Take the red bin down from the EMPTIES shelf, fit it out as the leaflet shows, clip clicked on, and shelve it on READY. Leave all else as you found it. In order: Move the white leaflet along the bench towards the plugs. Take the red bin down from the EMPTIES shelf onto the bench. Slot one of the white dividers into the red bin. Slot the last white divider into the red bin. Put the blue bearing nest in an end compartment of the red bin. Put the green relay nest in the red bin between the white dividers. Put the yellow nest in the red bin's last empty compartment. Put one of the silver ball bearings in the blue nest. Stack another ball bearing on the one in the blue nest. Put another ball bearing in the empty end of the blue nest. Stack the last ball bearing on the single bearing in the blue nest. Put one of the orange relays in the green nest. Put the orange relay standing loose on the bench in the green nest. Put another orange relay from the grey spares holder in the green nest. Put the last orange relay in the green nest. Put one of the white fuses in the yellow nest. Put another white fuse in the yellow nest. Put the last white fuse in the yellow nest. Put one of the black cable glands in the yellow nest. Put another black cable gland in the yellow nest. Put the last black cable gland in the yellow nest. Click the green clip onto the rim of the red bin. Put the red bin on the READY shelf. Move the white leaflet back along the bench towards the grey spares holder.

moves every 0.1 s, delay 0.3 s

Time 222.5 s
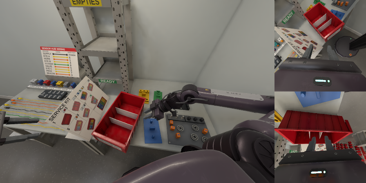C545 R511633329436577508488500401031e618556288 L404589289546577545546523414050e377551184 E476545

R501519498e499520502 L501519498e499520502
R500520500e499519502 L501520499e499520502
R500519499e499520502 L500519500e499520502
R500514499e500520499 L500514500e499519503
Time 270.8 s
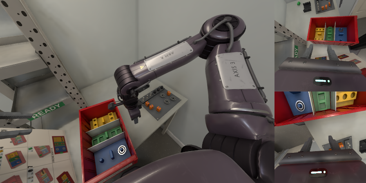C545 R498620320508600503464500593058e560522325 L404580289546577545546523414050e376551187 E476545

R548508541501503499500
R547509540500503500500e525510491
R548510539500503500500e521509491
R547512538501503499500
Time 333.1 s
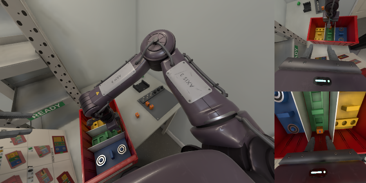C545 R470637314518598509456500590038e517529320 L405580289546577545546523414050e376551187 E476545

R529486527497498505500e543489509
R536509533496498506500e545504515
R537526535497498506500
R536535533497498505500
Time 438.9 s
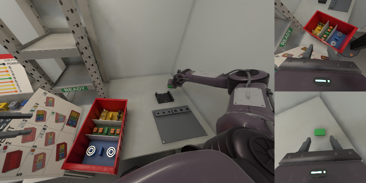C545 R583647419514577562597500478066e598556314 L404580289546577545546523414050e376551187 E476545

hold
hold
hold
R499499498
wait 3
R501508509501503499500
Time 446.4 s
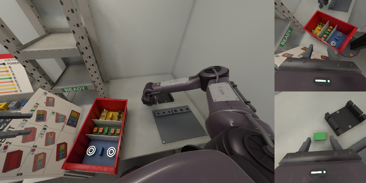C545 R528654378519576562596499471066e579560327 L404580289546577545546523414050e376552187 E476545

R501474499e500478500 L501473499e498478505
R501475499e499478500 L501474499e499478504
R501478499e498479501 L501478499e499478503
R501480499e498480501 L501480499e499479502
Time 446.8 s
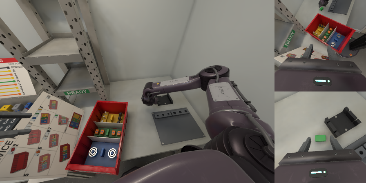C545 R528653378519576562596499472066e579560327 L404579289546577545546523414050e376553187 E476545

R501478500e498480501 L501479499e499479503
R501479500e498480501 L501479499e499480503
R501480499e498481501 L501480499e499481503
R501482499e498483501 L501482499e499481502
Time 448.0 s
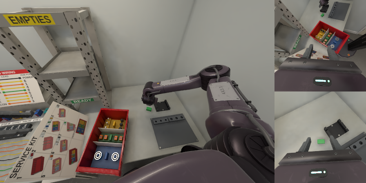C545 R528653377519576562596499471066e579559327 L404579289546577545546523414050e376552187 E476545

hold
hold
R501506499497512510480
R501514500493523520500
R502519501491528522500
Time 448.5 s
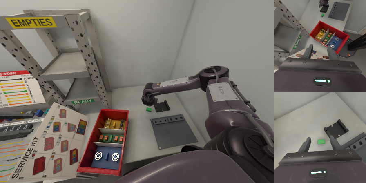C545 R528654378519576562596499471066e578559327 L404580289546577545546523414050e376551186 E476545

R503520502491529521500
R502521502491530520500
R502521502490531518500
R501521502489531516500e488512503
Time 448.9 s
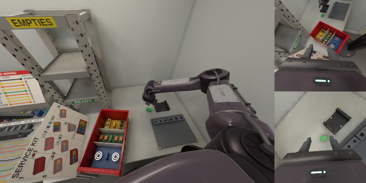C545 R528660378516585550582517445057e580563326 L404580289546577545546523414050e376551187 E476545

R502521502489531514500e485512504
R502521501489532512500
R502519501488532510500
R501516500489529508500
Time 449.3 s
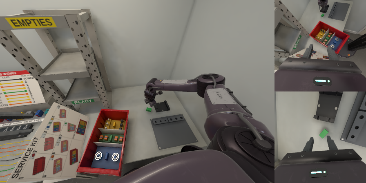C545 R528670380510595529540523411046e578568325 L404580289546577545546523414050e376551186 E476545

R500511500491524506500
R501506499493517504500
R501503499496511502500
R501501499498506500500
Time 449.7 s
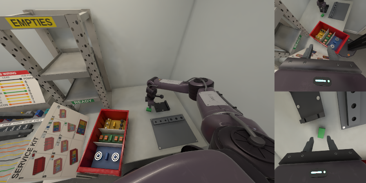C545 R529678380503600508491509401046e571575326 L404580289546577545546523414050e376551186 E476545

R500499499499502500500
R500499499
R501499499
hold
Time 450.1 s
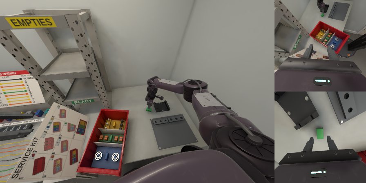C545 R529681380501600500472500404046e567577327 L404580289546577545546523414050e376551186 E476545

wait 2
R501511500
R501523500
R500525499
R500520499
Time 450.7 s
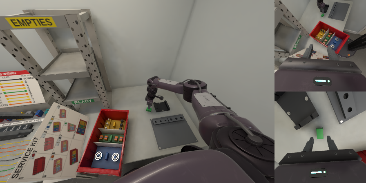C545 R529681381500600500472500404046e567577327 L404580289546577545546523414050e376551186 E476545

R501517499
R502514499500501500460
R501509498500501500460
R501505498501500500460
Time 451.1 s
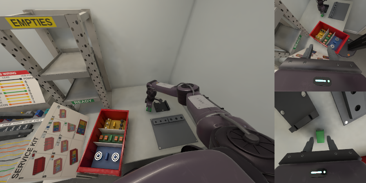C545 R528691381500600500472500404046e561583326 L404580289546577545546523414050e376551186 E476545

R501502499501500500460
R501500499500500501471
hold
hold
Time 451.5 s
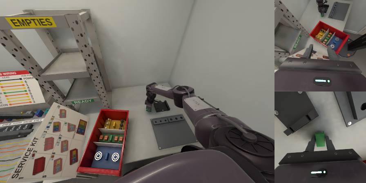C545 R529696381501600500471500404029e557585325 L404580289546577545546523414050e376551186 E476545

hold
hold
R501485499
R501471499
R501468498500500500500
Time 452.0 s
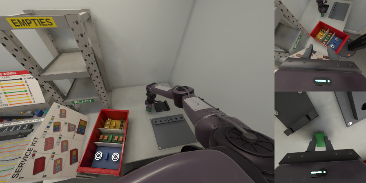C545 R529696381500600500471500404029e557586325 L404580289546577545546523414050e376551187 E476545

R501474497
R501481499
R501488499
hold
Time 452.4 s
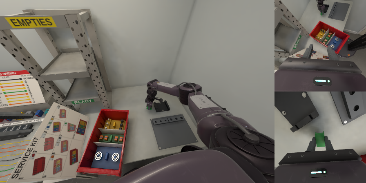C545 R528686381500600500471500404029e564581326 L404580289546577545546523414050e376551186 E476545

R500499499
hold
hold
B500501499
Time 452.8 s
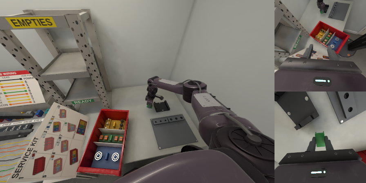C545 R529681381500600500471500404029e567578327 L404580289546577545546523414050e376551186 E476545

B496507493
B491519483
B485532472
B481542463
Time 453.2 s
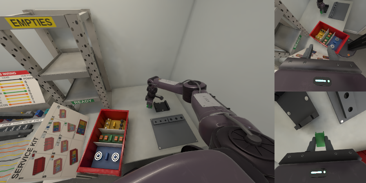C545 R528681381500600500471500404029e566578327 L404580289546577545546523414050e376551186 E476545

B478548457
B477552454
B477550455
B480544460
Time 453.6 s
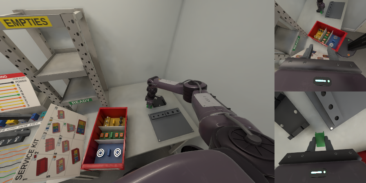C545 R528681380500600500471500404029e566578329 L404580288546577545546523414050e378551184 E476545

R501501501 B484535468
B489524478
B495511489
hold
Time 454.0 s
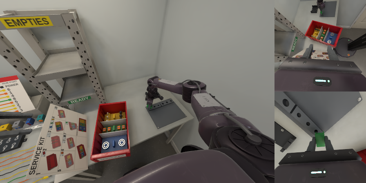C545 R529681382500600500471500404029e567578331 L404580290546576545546523414050e379551188 E476545

hold
hold
hold
hold
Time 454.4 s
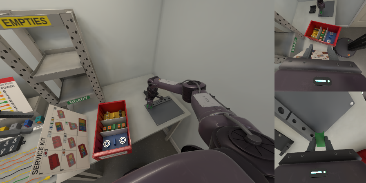C545 R529681382500600500471500404029e567578327 L405580290546577545546523414050e376551188 E476545

hold
hold
hold
hold
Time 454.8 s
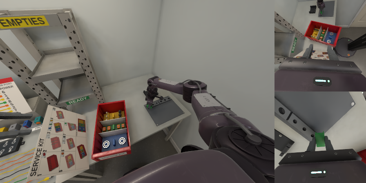C545 R528681381500600500471500404029e567578327 L404580289546577545546523414050e376551186 E476545

R491481484500497500500
R479463467500494500500
R472462457500493500500
R468471452500493500500
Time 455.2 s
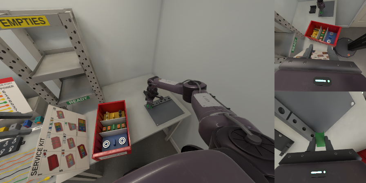C545 R528680380500600500472500404029e567578326 L404580289546577545546523414050e376551186 E476545

R467478451500493500500e497490504
R466481452499493500500e489484508
R466484451499493500500e484484509
R465486449499493500500e476480511
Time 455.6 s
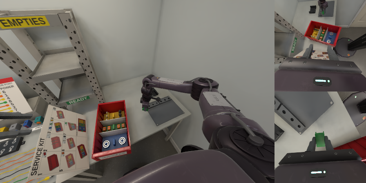C545 R515666362500600501482501402029e575574326 L404580289546577545546523414050e376551187 E476545

R466486448499494500500e471481511
R466487448500494500500e468486509
R466489449500494500500e460484508
R466491449500493500500e456486506
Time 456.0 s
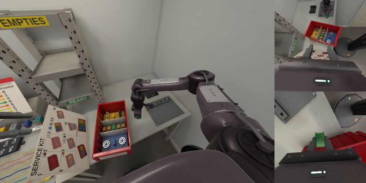C545 R499659339500600500493500400029e569566329 L404580289546577545546523414050e376551186 E476545

R466493449499493500500e450488502
R465493449499494500500e448492498
R465494449500493501500e448493494
R467497450500493501500e445491489
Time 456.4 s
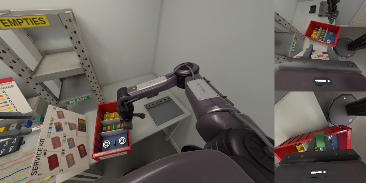C545 R484654317500600500503500400029e553559333 L404580289546577545546523414050e376551187 E476545

R471500456500494500500e451497486
R476503463500494500500e460505485
R484505474499495501500 Le499499502
R492506485499497501500
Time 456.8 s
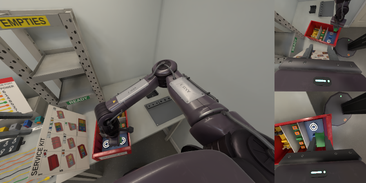C545 R469653295501600500513500401029e529555330 L404580289546577545546523414050e377551187 E476545

R497504493500498501500
R499501497
hold
hold
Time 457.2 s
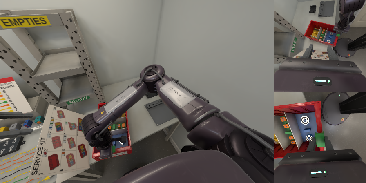C545 R462655285500600500519500402029e517558325 L405580290546577545546523414050e377551187 E476545

hold
hold
hold
R502500500
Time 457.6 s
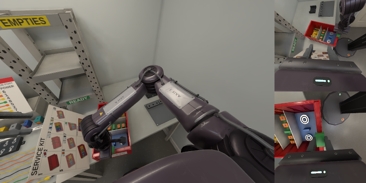C545 R461656285500600500520500402029e516558325 L405580289546577545546523414050e377551187 E476545

R502500500
R502500500
hold
hold
R503504500
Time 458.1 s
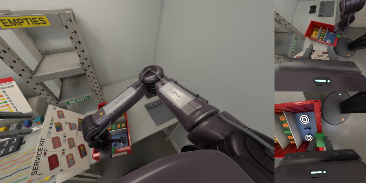C545 R461656285500600500519500402029e516558325 L405580289546577545546523414050e377551187 E476545

R504509501500499500500
R503510501
R502508500
R502506499
R501506499
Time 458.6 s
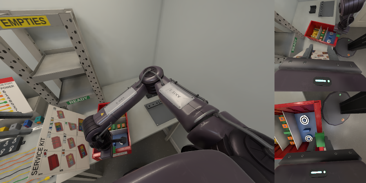C545 R462658285500600500520500402029e516559325 L405580289546577545546523414050e377551187 E476545

R501506499
R501505499
R501505500
R502506500e498500499
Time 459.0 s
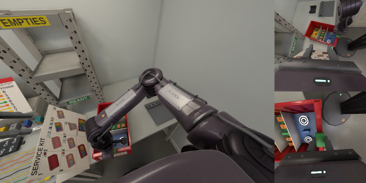C545 R462662285500600500520500402029e516561325 L405580289546577545546523414050e377551187 E476545

R502506500
R502507500
hold
hold
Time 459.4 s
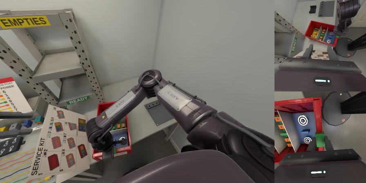C545 R462664285500600500520500402029e515562324 L405580289546577545546523414050e376551187 E476545

hold
hold
R502503500
R502500500
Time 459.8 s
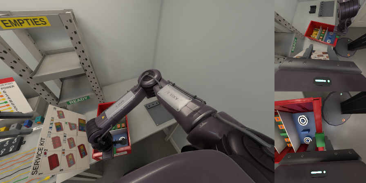C545 R462664285500600500521500402029e515562325 L404580290546577545546523414050e376551188 E476545

R502499500
hold
hold
R502499500500500500511
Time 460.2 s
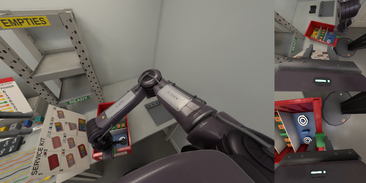C545 R462664285500600500521500402029e515562324 L404580290546577545546523414050e377551187 E476545

L502499499
hold
hold
hold
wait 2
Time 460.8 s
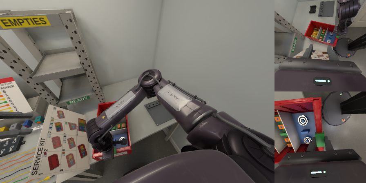C545 R462664285500600500521500402029e516562324 L405580289546577545546523414050e377551187 E476545

hold
R501496500 L503501501499498499500
R502482500 L505509510491489496500
R506470500500500501512 L509518518483478492503
R520480504499500505500 L514524517480473490500
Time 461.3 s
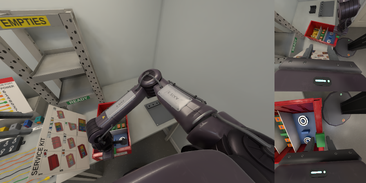C545 R462664285500600500520500402040e516562324 L405580289546577545546523414050e377551187 E476545

R534496508498500508500 L517528510481472490500
R537506507498500507500e547501515 L520531504481472491500
R532509504498500506500e539502508 L520533499481471492500
R521508502499500505500 L518535496482471493500
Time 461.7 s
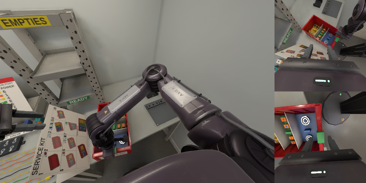C545 R466655286497600500520500402052e523558328 L408588296543581540570499428050e375550196 E476545

R512506501500500503500 L517536494483470493500
R506503500500500501500 L518536494483470493500
R502501500499500501500 L518535494483470494500
L520536493483469495500
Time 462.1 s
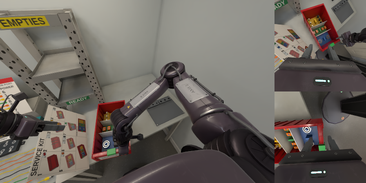C545 R478658289487599497520500402052e539558332 L415603296537587533591473469053e372551200 E476545

R503500500 L521536492484468495500
L521535491485468496500e500508519
L520535490485468497500e501508524
L519535490486468497500e502511524
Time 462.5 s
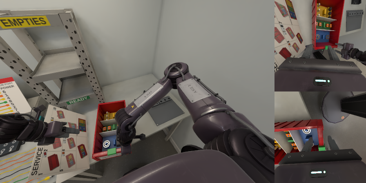C545 R480660289485599496520499402052e544559332 L423619294532591526590463521053e373554208 E476545

R501500500 L519536489486468498500e503514525
L519535489486467499500e505515528
L519533490487467499500
L518531490488467500500
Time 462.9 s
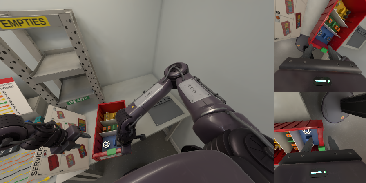C545 R480660289485599496520499402052e543559332 L431636290526595519565468569053e372559217 E476545

L516529489488468501500
L513523491490471501500
L510516493492475501500
L507509495494483501500
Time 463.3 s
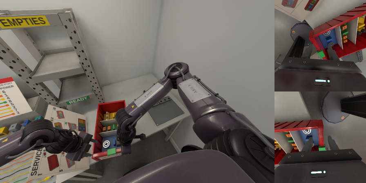C545 R480659289485599496520499402052e543559332 L439651285520597510522485596053e375566227 E476545

L504505497496490501500
L502502499498494501500
hold
L501500499500499500500
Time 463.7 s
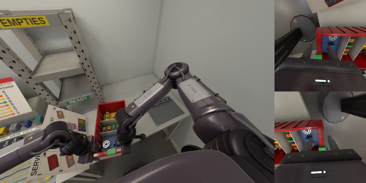C545 R480659289485599496520499402052e543559332 L443659282516599504485498599053e378572234 E476545

hold
hold
hold
hold
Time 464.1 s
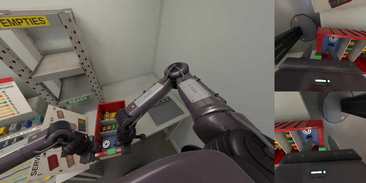C545 R480659289485599496520499402052e543559332 L444660282515599503480500598053e378572235 E476545

hold
R500499499
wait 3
R499510498501500500494 L502510499500501500493
R497521497501501500500 L503521499
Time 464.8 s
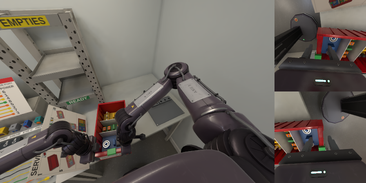C545 R480659289485599496520499402052e543559332 L444660282515599503480500598053e378572235 E476545

R496525497 L503524499e505509505
R496525498 L504524499500501500500e505508506
R497525498500501501500 L504524500
R498524497 L504523499
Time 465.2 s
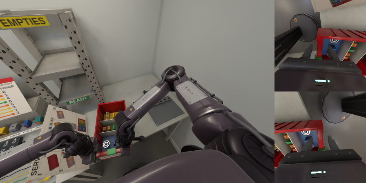C545 R478665288486599497520500402052e541562332 L444666282516599503480500598048e379575235 E476545

R498521497500501500500 L504521499501501500500
R498518498500501500460e493509497 L503518499501501500460
R498513499501501501460 L502512499500501500460
R499507499500500501468 L502507499500500500468
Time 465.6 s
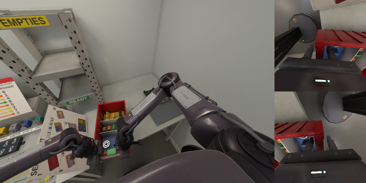C545 R477677287485599497518500402046e538570330 L446677282516599502482500598046e381579237 E476545

R501504496499500500500
L501504499
hold
hold
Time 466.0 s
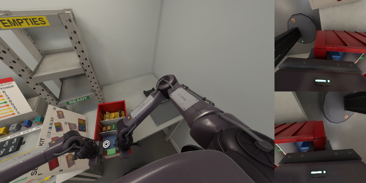C545 R475681288484599498518501402024e536573329 L446681283516599504482499598023e382581238 E476545

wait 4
R501503496500501500500 L501503499500501500500
R501501497501501500500 L501501500501501500500
R501499497502501500500 L501500500502501501500
R501498498502501500500 L501498501503501501500
R501496498502501500500 L501496501504501500500
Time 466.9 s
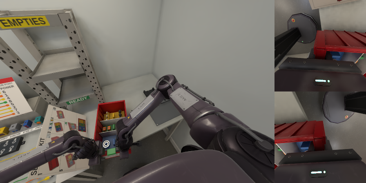C545 R475681288484599499518502402023e536573329 L446681283516599504482499598023e382581238 E476545

R501494499503501500500 L501495501505501500500
R501493499504501500500 L501493502
R501491500504500501500 L502492502504501500500
R502486501505500501500 L502486503505500501500
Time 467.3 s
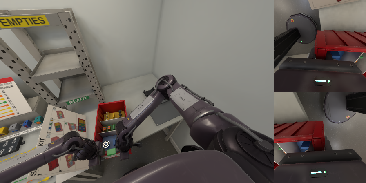C545 R476680288484599501518504402023e536573329 L446680282515599506482497598023e382581236 E476545

R501479502507500501500 L502479503506500501500
R501471502 L501471503
R500467501e495481503 L501466502
R501462500e495476503 L501465501
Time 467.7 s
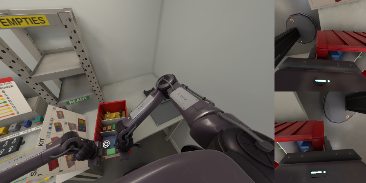C545 R476678287484599501518503402024e536571329 L446678282515599506483497598024e382580235 E476545

R501462501e496477503 L502465502
R500464501e496479502 L501467502
R501465501e497479501 L501467502
R502464502505499502500e500479501 L503466501506498502500e499492498
